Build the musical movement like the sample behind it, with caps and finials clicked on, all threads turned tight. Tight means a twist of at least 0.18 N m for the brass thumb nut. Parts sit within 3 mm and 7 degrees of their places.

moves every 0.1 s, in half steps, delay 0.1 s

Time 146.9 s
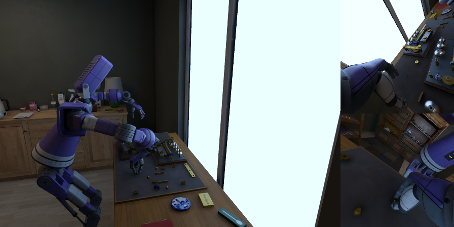C515 R446679553500600500403500477003t515533624i516558626m506544574r490540566e440596507 L428637712500600500404500527070t515496624i524411625m507411625r490460566e333588707

Rm500500497r500500497
Rm500500497r500500497
Rm500500497r500500497
Rm500500497r500500497
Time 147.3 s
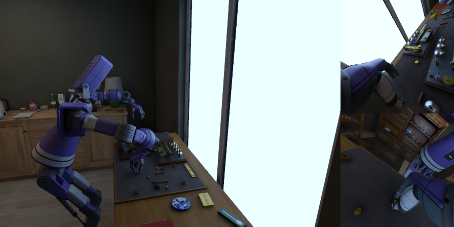C515 R446679553500600500403500477002t515534624i516557626m507544570r490540562e440596507 L428637712500600500404500527070t515496624i524411625m507411625r490460566e333588707

R500498500
R500490500i502489496m500500497r500501497
R500480500500502500500
R500468509500504500500e501478498
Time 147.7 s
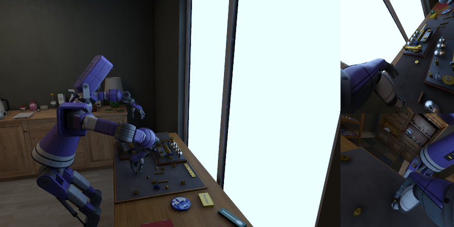C515 R446678553500600500403500477002t515534624i516557625m507544567r490541559e440596507 L428637712500600500404500527070t515496624i524411625m507411625r490460566e333588707

R500458520500508500500m500500497r500501498e503474503
R497456540500518500500e505480509
R495458559499528502500e509486519
R494462579499538502500m500501498r500501499e510492527
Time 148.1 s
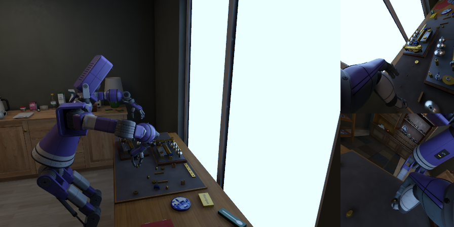C515 R446669559500600500401500487002t515534624i516557625m507544564r490542556e441592507 L428637712500600500404500527070t515496624i524411625m507411625r490460566e333588707

R495470592500546500500e513496535
R491476600502548501500e513496539
R492476604502548501500e511496538
R493474605502550501500e510494540
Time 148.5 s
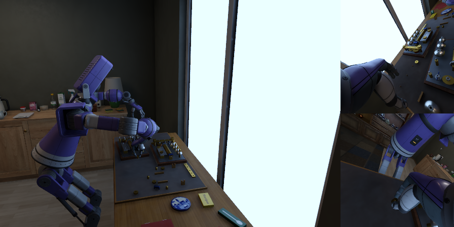C515 R444663580499600500402500520003t515534624i516557625m507545562r490543556e443590514 L428637712500600500404500527070t515496624i524411625m507411625r490460566e333588707

R493478600502550501500e508494539
R493476600502550501500e508490541
R491478600502548501500e507488543
R492482602503548499500e506486545
